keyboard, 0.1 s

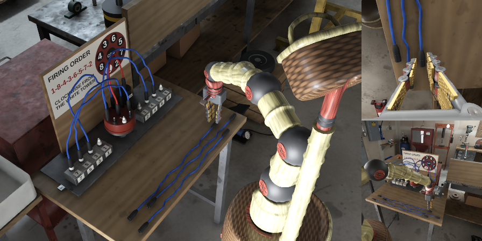R 146 1381 1417, 4 100 6, -81 0 58, 24. Base. Camera 1440, 0 70 71, 100 0 0

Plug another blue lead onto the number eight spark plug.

> d1 f9
